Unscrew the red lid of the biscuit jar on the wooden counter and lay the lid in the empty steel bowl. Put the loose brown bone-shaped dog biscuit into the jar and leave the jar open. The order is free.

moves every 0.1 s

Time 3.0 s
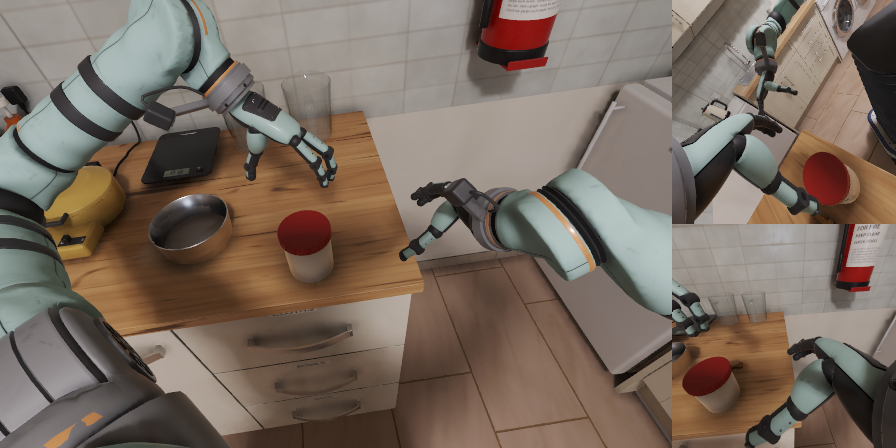C547 R518588327427566516529508595081t513481598i518597599m503599600e597561246 L479573338499600499404500527080t513509602i517412602m503406601e399558314

R471542522511491524500t500498499m500502499 L503525504501531499500t500506497m500498499e517514514
R471538520510491522500 L502526503500531500500e519515515
R472533517509492520500 L502526502500531500500i500497499m500498500
R478525515507496515500 L502524502501529500500m500499500
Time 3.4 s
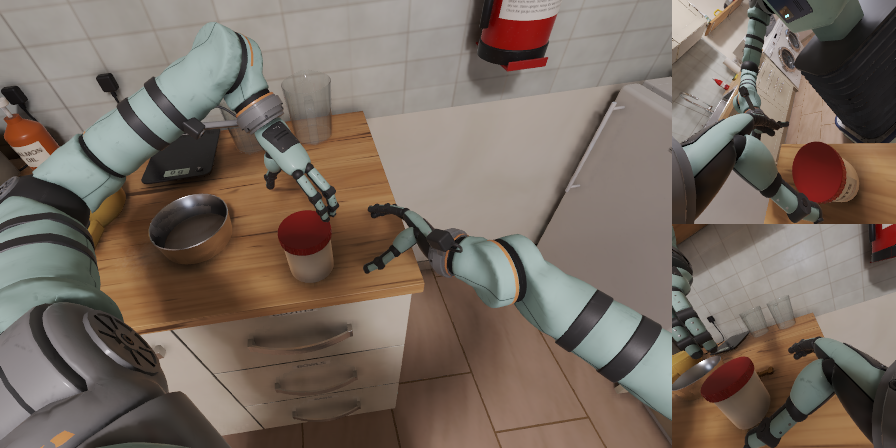C547 R505603336408538512514502599081t513480598i518600599m503600599e585583246 L480585340500600499427501568080t513519598i518402599m503402600e407564320

R485517513504500508500 L501521501501527500500t500501500
R490511507 L501514499501519500500
R494505502501500501500 L500505498501508500500
L500500498500502500500
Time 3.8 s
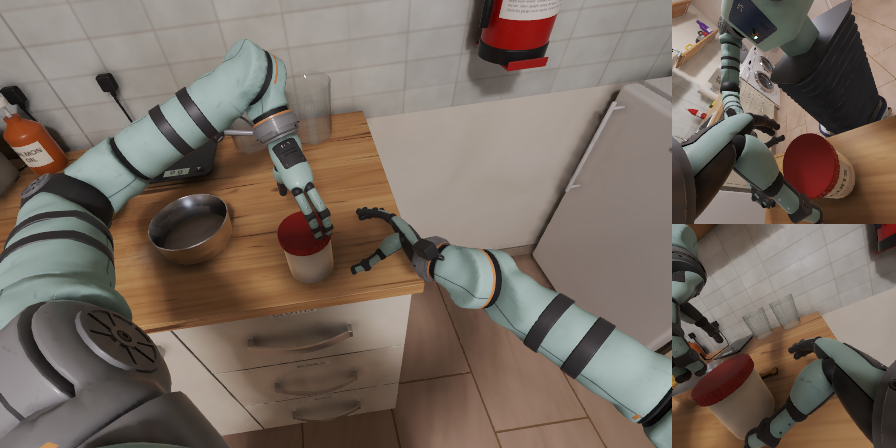C547 R501607339407533513513500599081t513480598i518600599m503600599e578586249 L480591341500600500445500583080t513519598i518402599m503402600e412566323

hold
hold
hold
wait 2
R499497496 L500497497
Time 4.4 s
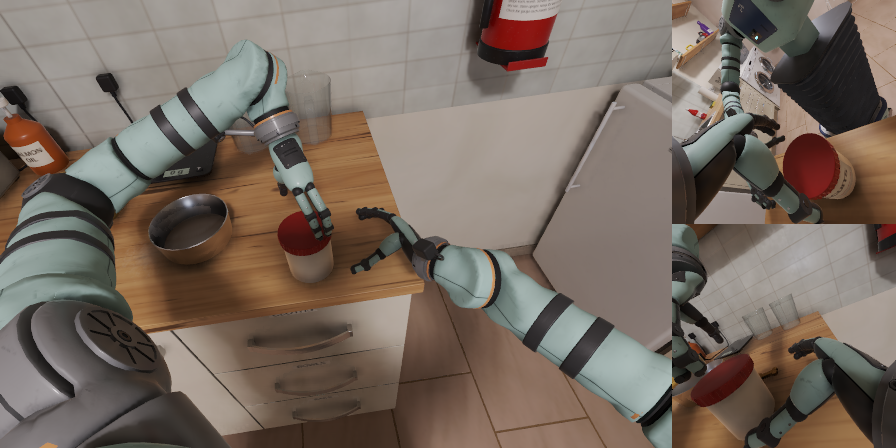C547 R501607339407534513513500599081t513480598i518600599m503600599e578586249 L480591341500600500445500583080t513519598i518402599m503402600e412566324

R500496496
hold
L500498498
hold
hold
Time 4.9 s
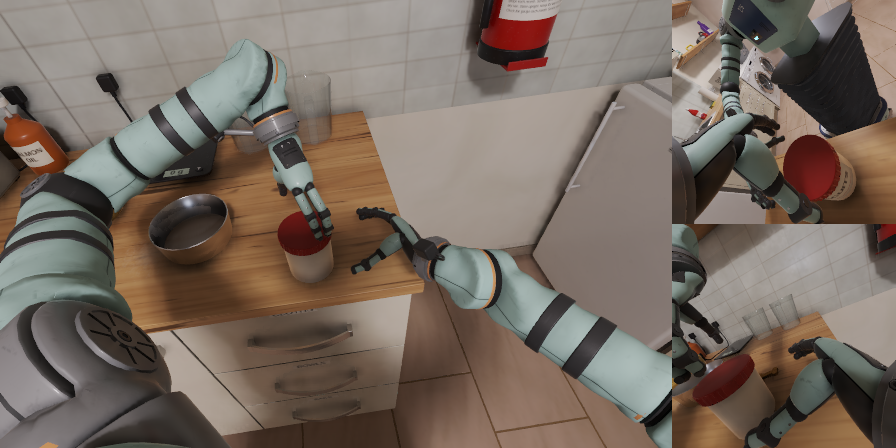C547 R501607339407534513514500599081t513480598i518600599m503600599e579585249 L480591340500600500445500583080t513519598i518402599m503402600e412566323

R493501498 L500502498
R485507498 L500507498
R478510499500500499500 L500510498
R472511500 L501512498501500501500
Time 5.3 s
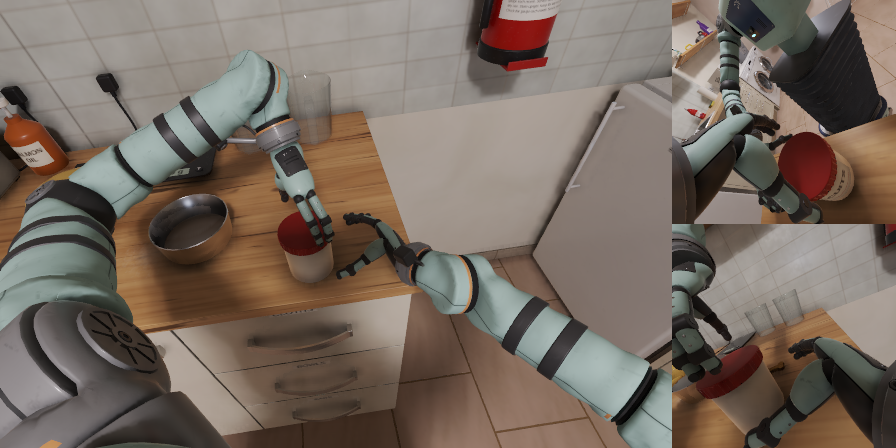C547 R493611339407534512513500599081t513480598i518600599m503600599e574587250 L480595340500600500445500583080t513519598i518402599m503401600e412568323

R471511501 L501512498
R474509501t500501501i500496502m500499501e475498508 L500511498t500499501i500501501m500501501
R479507500t500505503i500492504m500495503e480492509 L500509498t500495503i500505503m500505503
R484504500e485491509 L500507498
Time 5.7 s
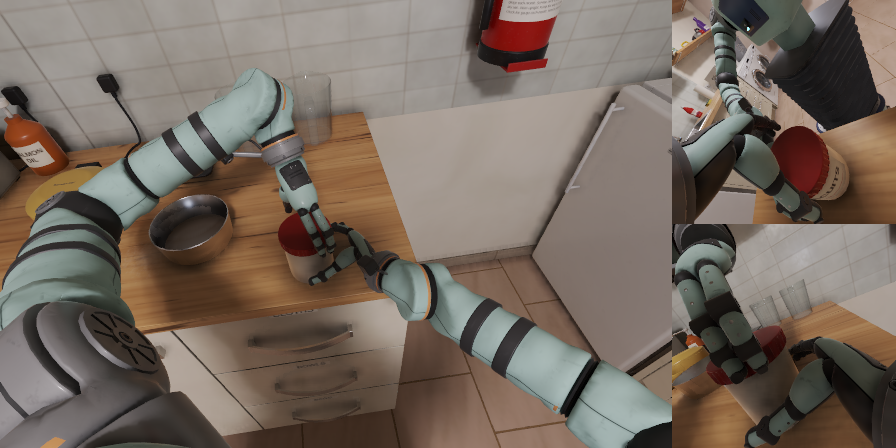C547 R483616341407534512513500599081t513482599i518594601m503597601e564587254 L481600340499600500445500583080t513517600i518404601m503404602e412572322

R491501500i500496502m500495503e491494506 L500504498
R497499499m500496502 Lt500500499
Lt500499500
Ri500499501
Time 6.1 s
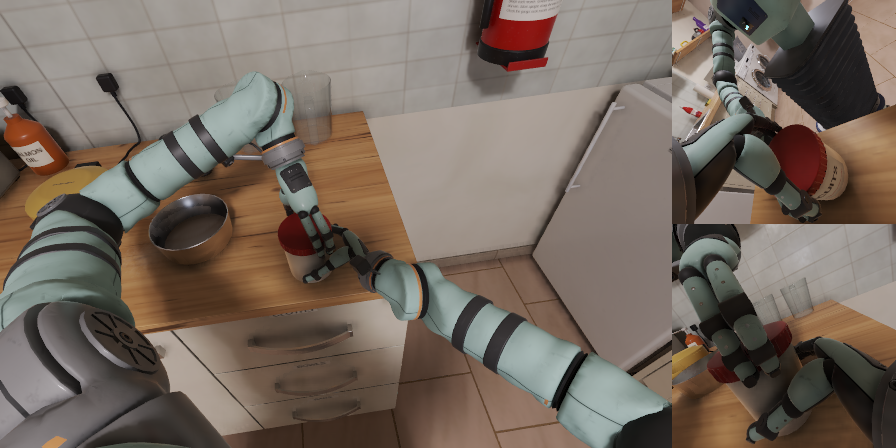C547 R481616341407534513513500599081t513485601i518592602m503593603e562585255 L480601340499600500445499583080t513515601i518407602m503406603e412573322

Rt500508502i500493503m500496501 Lt500497502i500504503m500504503
Rt500503502i500497502m500497502 Lt500496502m500504502
Rt500504502i500496502m500496502 Lt500496502i500505502m500505501
Rt500502502i500498501m500496501 Lt500495502i500504502m500506501
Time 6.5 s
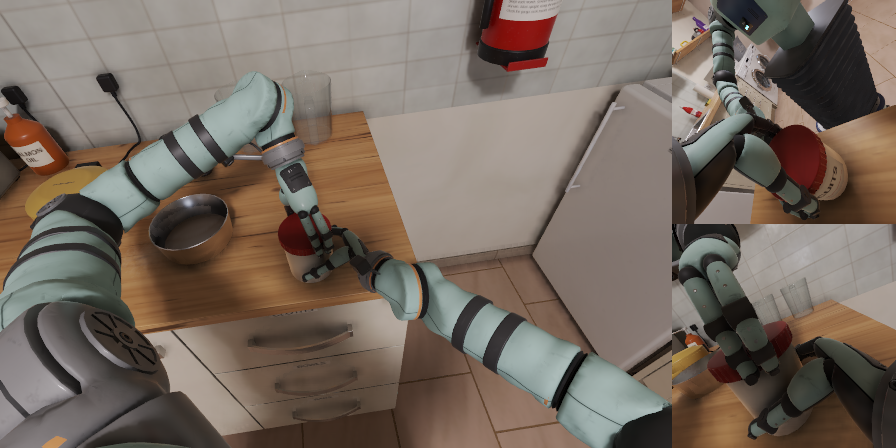C547 R481616341407534513513500599081t512488603i518588605m503589605e562585255 L480601340499600500445499583080t512512602i518411604m503411605e412573322

Rt500499500i500497501m500495500 Lt500501500m500505500
Ri500496501m500496500 Lm500506500
Ri500496500m500495500 Li500498499m500505500
Ri500502499m500495500 Lm500505500
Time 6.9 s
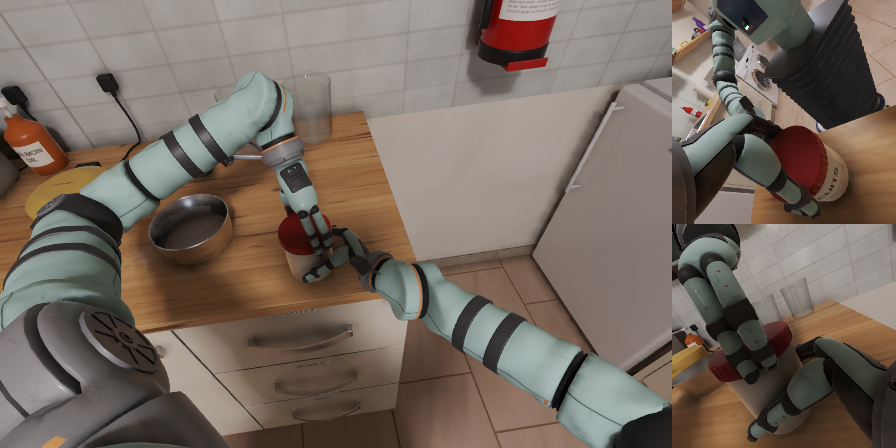C547 R481616341407534513513500599081t512486602i517583606m503583605e561585255 L480601340499600500445499583080t512515602i518412604m503416605e412573322

Rm500495500 Lt501488504i500506502m500502501
Rm500495500 Lt501476506i500515504m500506501
Rm500495500 Lt501466505i499521504m500510500
Rt501503501i500499501m500499500 Lt501467504i499520503m500512499
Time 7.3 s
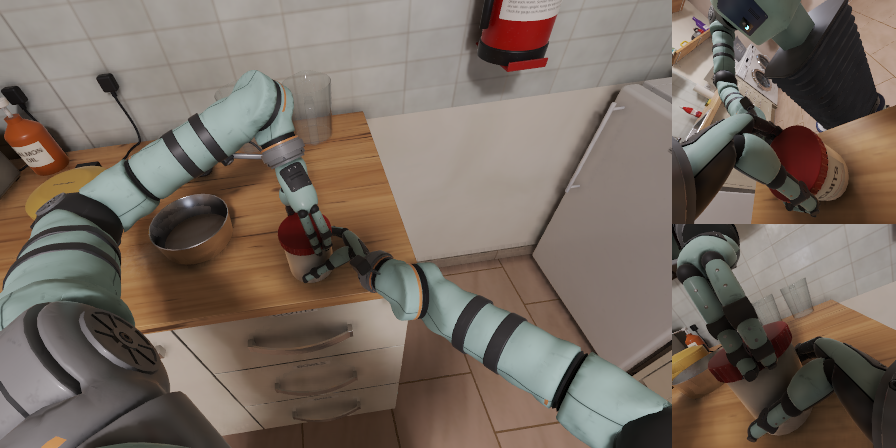C547 R481616341407534513513500599081t512486602i518587605m503579605e562585255 L480601340499600501445499583080t512511603i518415606m503417606e412573322

Rt501515504i500489502m500496500 Lt501469504i499518503m500511500
Rt501526505i500482503m500493500 Lt501468504i499518503m501512500
Rt501531504i500479502m500489499
Rt501529503i500484501m500488499
Rm500487499
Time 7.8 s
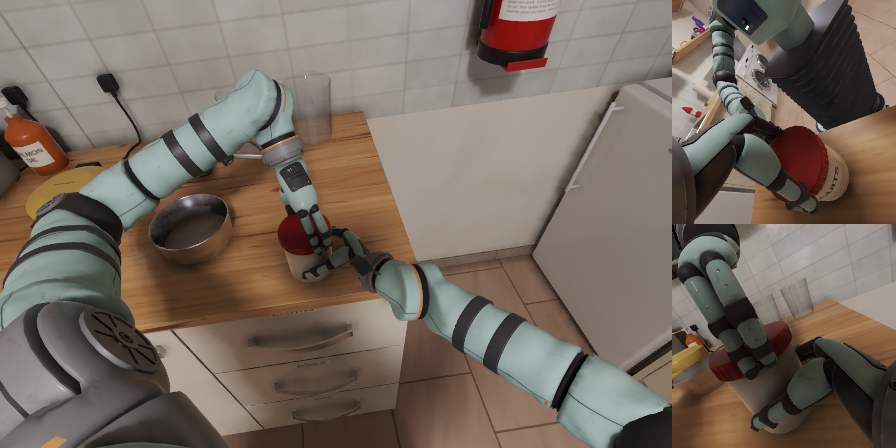C547 R481616341407534513513500599073t513494604i518579606m503579605e562585255 L480601340499600501445499583080t512512603i518415606m504418606e412573322

hold
hold
L501500499500496500500
L501500499500491500500e498509495
L500500499500486499500
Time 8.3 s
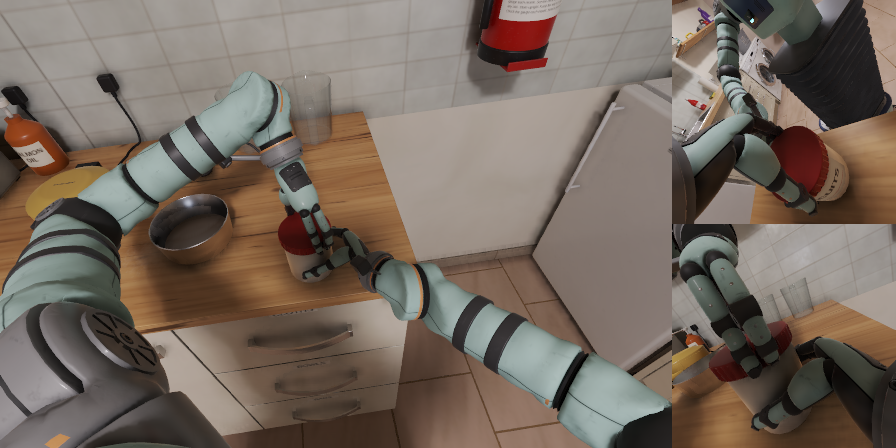C547 R481616341407534512513500599073t512494604i518579606m503579605e562585255 L481601340499600501438499578080t509512603i519416606m504417606e412574321

L500500499500482499500
L501500499500476500500t508468504
L501500500500469500500t512468505m498511500
Rt503524502i499483501m500485498 L501501501500461500500t515469505e485514480
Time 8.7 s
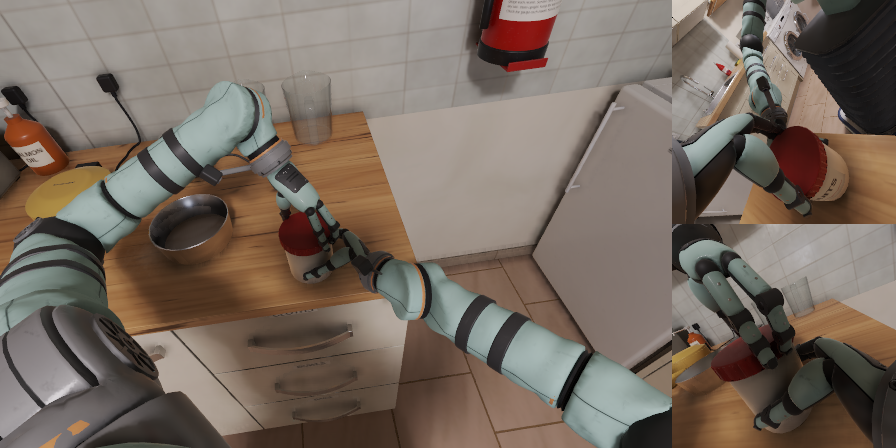C547 R481616340407534511512501599072t510495604i517580606m503580606e563584255 L481600340499600500413499550080t506510602i523415606m505417606e406577316

L501501502500456500500t516469504i493518502
L500500502500454500500e484510478
L500500500500454500500t505467504m501509500
L500500499501455499500t500468504e487503482
